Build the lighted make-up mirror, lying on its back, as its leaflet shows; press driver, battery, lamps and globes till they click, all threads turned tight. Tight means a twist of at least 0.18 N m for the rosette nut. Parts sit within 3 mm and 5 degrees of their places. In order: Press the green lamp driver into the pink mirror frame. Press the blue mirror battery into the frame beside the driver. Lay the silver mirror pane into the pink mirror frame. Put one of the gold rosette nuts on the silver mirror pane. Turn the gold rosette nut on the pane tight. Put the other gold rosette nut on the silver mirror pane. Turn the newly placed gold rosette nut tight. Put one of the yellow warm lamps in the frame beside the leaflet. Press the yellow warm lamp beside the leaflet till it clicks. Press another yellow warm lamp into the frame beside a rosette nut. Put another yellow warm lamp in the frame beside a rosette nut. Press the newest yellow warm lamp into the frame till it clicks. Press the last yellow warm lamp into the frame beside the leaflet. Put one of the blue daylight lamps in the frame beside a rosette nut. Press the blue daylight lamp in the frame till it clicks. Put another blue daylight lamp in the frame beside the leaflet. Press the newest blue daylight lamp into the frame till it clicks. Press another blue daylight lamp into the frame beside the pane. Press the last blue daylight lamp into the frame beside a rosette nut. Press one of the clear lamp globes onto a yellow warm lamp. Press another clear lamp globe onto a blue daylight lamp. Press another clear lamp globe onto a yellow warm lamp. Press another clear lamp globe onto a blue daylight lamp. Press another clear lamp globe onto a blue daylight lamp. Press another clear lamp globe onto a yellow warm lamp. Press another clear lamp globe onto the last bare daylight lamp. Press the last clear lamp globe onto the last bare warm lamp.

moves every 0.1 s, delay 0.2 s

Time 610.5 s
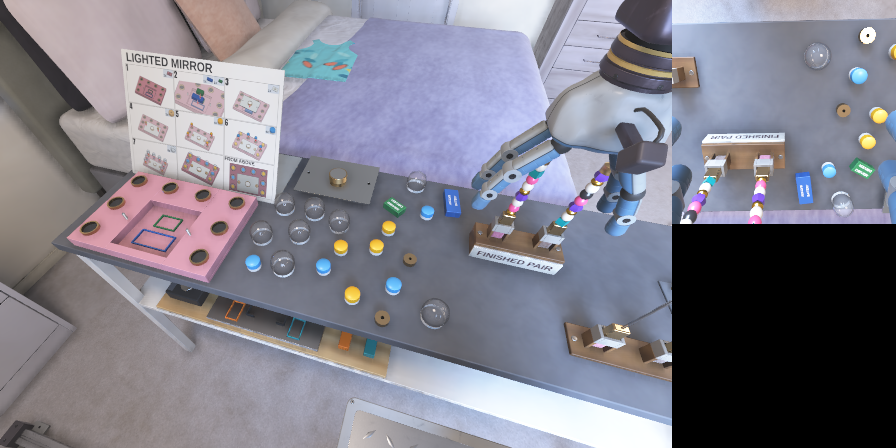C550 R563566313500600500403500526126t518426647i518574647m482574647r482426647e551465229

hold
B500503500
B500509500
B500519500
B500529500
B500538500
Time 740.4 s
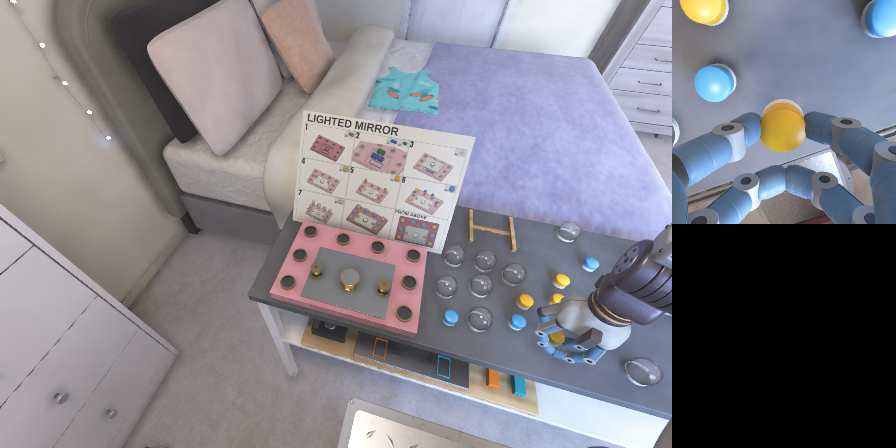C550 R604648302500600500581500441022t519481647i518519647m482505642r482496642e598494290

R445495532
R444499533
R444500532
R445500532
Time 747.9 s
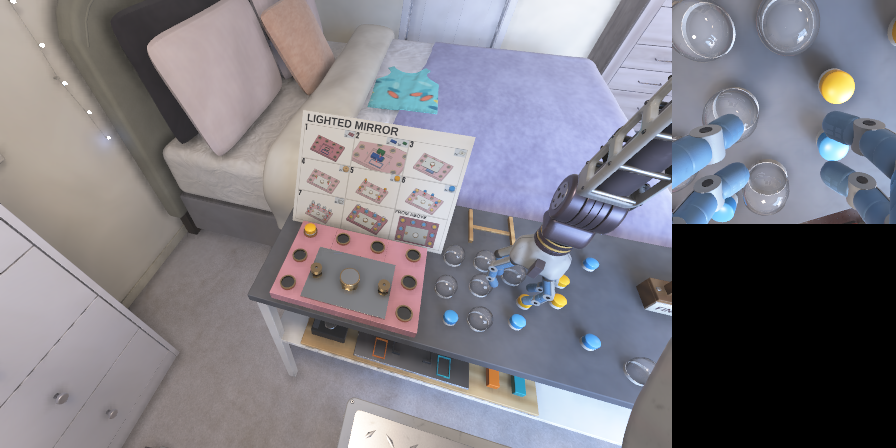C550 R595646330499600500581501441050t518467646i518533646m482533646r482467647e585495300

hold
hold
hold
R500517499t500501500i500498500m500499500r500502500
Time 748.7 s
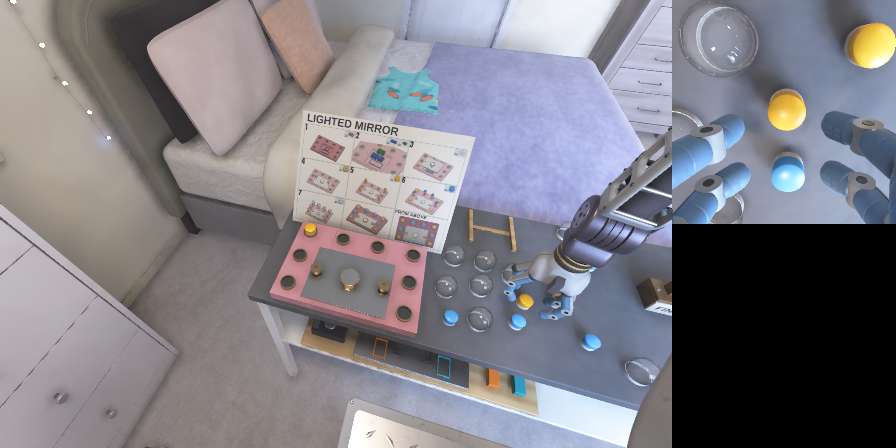C550 R606655326500600500581500442047t518468646i518531647m482532646r482469647e594502303

Rt500511500i500488500m500488500r500511500
Rt500504499i500494498m500495498r500506498
Rt500512495i500481492m500484493r500517492
R500501500t500522489i500468483m500474485r500528484
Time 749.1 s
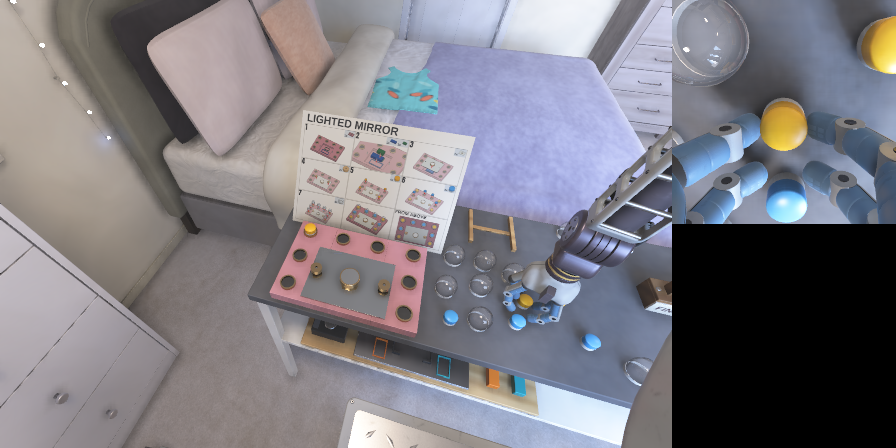C550 R606661326500600500581500441026t518480647i518521647m482518647r482482647e596507306

R500499500t500526487i500464480m500471484r500529483
R498488500t500528487i500462480
R494476500m500478488r500521488
R481467502500499500500t500527487
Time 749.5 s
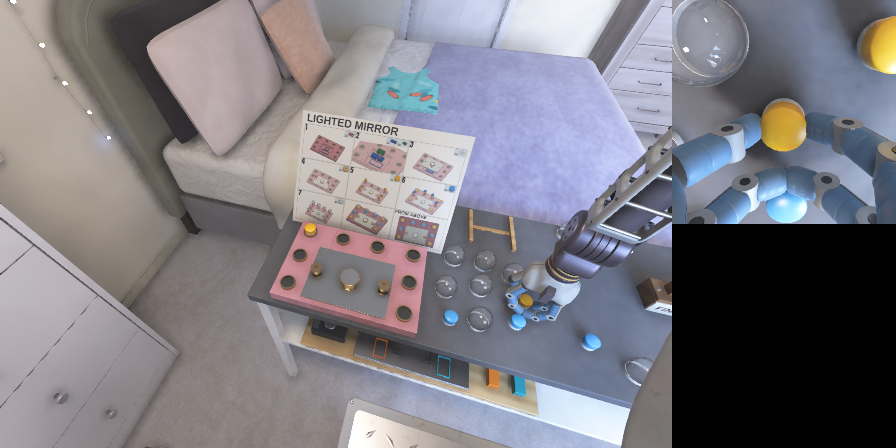C550 R606661326500600500581500441023t518481646i518519646m482506641r482496640e596507306

R467464503500498500500
R452471503500497500500
R443482504500496500500
R438492505500495500500
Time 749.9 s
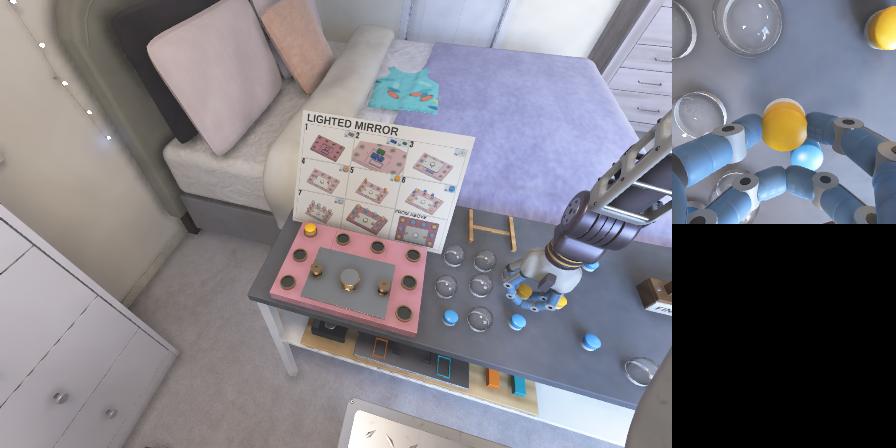C550 R598648326500600500582500443022t518481646i518520646m482506641r482496641e586496301

R437497505500494501500
R437500505500494501500
R437500504500493501500
R437500504500493501500
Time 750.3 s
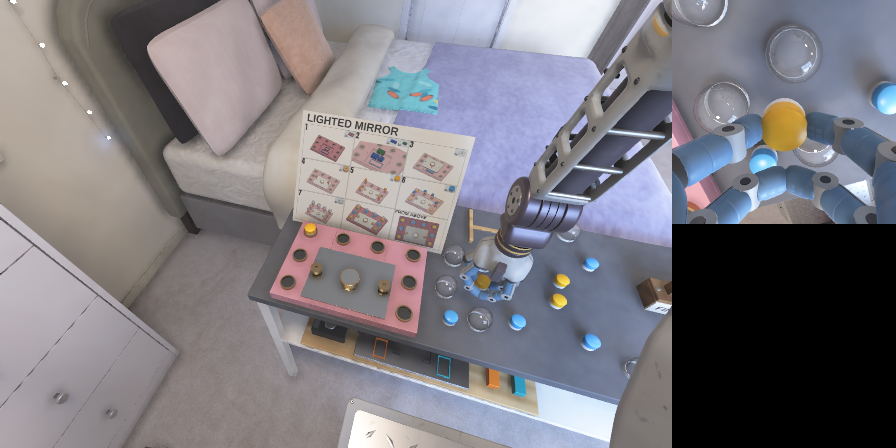C550 R576643327501600500585500448022t518481646i518520646m482506641r482496641e567491302

R437500504500493500500
R437500505500493500500
R437500505500493501500
R437500504500493501500
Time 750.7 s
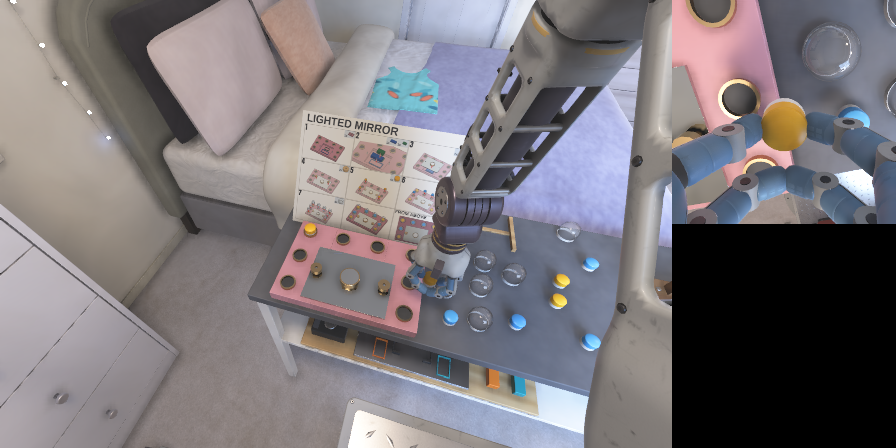C550 R546643329501600500591499458022t518481646i518520646m482506641r482496641e548490303

R437500504500493501500
R438500504499493501500
R438501504500494501500
R437501504500494501500
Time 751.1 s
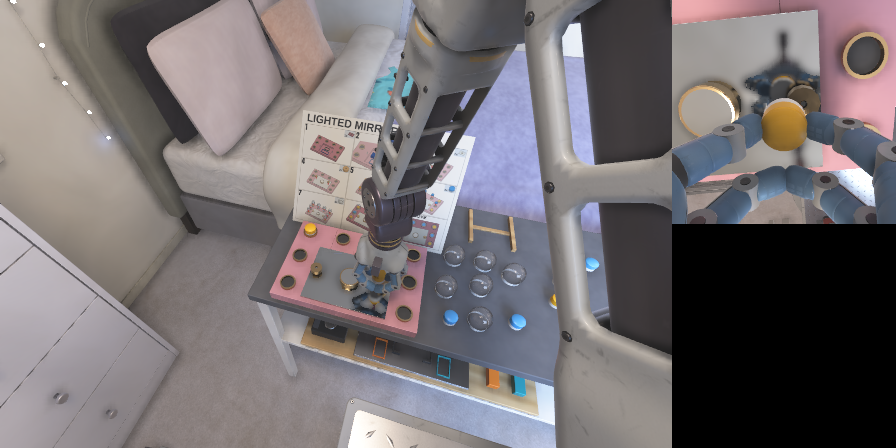C550 R519643330501600500595499468022t518481646i518520646m482506641r482496641e529492301

R437502504500494501500
R439504504500495500500
R443506503500496500500
R455507503500497501500
